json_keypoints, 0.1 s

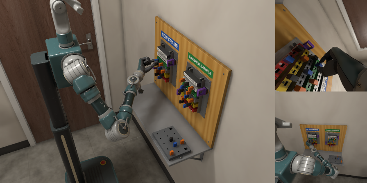R 545 12 1184, 96 5 27, -6 100 1, 0, tips 15 36 124, 16 56 125, 6 45 63, -10 43 56, -22 42 51. Base. Camera 10 -1183 1974, 26 74 -62, 94 -35 -3
{"arm": {"points": [429.2, 5.7, 1151.3, 545.2, 2.1, 1183.5, 544.0, 22.1, 1183.7], "thumb": [14.8, 35.6, 124.0], "index": [16.1, 55.8, 125.2], "middle": [6.4, 45.2, 62.8], "ring": [-10.4, 43.2, 55.7], "little": [-21.9, 41.5, 51.1]}, "base": [0.0, 0.0, 0.000]}

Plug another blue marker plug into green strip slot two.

{"arm": {"points": [427.8, 5.6, 1150.5, 543.7, 1.7, 1182.8, 542.6, 21.9, 1182.9], "thumb": [17.0, 51.4, 118.6], "index": [18.8, 40.1, 119.0], "middle": [6.4, 45.2, 63.2], "ring": [-10.7, 43.6, 55.4], "little": [-21.1, 40.7, 51.8]}, "base": [0.3, 0.0, 0.000]}
